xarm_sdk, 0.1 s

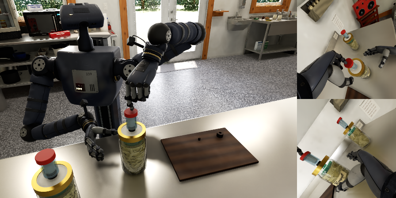R 406 198 88, 26 97 0, 97 -26 -1, 96, tips 15 -12 123, 21 106 124, 4 106 125, -13 107 122, -28 103 103. L 402 312 263, 0 0 -100, -89 46 0, 32, tips 15 -15 124, 15 -79 125, 6 -43 74, -10 -40 66, -22 -39 60. Camera 937 420 568, -87 -12 -48, -13 99 -2
right.set_servo_cartesian([405.8, 198.2, 88.4, -115.1, -89.6, 10.1])
right.set_gripper_position(850)
right.move_thumb(15.1, -11.7, 122.8)
right.move_index(20.9, 105.7, 123.8)
right.move_middle(4.0, 106.0, 125.1)
right.move_ring(-12.6, 107.1, 121.6)
right.move_little(-27.8, 103.4, 102.7)
left.set_servo_cartesian([402.3, 312.5, 262.5, 179.9, 0.0, -117.2])
left.set_gripper_position(279)
left.move_thumb(15.0, -14.6, 124.1)
left.move_index(14.7, -78.9, 125.2)
left.move_middle(6.2, -43.4, 74.1)
left.move_ring(-10.2, -39.9, 66.1)
left.move_little(-21.6, -38.7, 59.6)

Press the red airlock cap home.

right.set_servo_cartesian([405.6, 198.2, 88.5, -113.8, -89.6, 8.8])
right.move_thumb(15.1, -11.9, 122.8)
right.move_index(21.3, 106.2, 123.6)
right.move_middle(4.1, 105.9, 125.0)
right.move_ring(-12.6, 107.4, 121.7)
right.move_little(-28.3, 105.4, 101.9)
left.set_servo_cartesian([401.5, 312.2, 262.4, 179.9, 0.0, -117.2])
left.set_gripper_position(283)
left.move_thumb(15.2, -15.2, 124.1)
left.move_index(14.7, -79.1, 125.2)
left.move_middle(6.2, -43.2, 74.0)
left.move_ring(-10.3, -39.8, 66.1)
left.move_little(-21.4, -38.7, 59.6)
